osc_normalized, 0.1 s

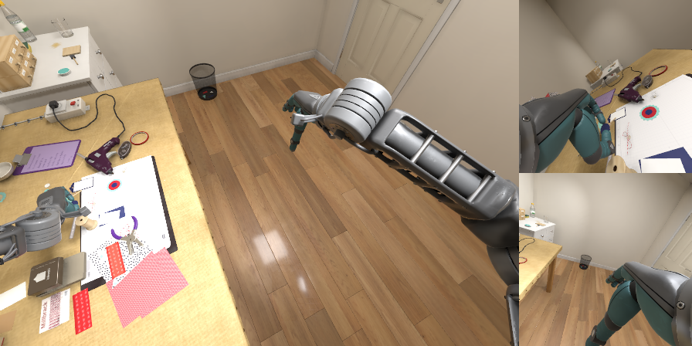R 619 -37 1114, 15 26 -95, 97 15 19, 96, tips 15 -12 123, 21 106 124, 4 106 125, -13 107 122. L 455 638 866, 22 25 -94, -68 -65 -34, 6, tips 18 -32 106, 18 -62 107, 6 -43 70, -10 -41 63. Base. Camera 230 7 1492, 54 5 -84, 9 -100 0

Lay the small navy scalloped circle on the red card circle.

[0.000, 0.000, 0.000, 0.000, 0.000, 0.000, -1.00, 0.000, 0.000, 0.000, 0.000, 0.000, 0.000, 0.000, 0.000, 0.000, 0.000, 0.000, 0.000, -0.034, 0.048, -0.016, -0.030, 0.052, -0.086, 0.92, 0.000, 0.000, 0.000, 0.000, 0.000, 0.000, 0.000, 0.000, 0.000, 0.000, 0.000, 0.000, 0.000, 0.000, 0.000]
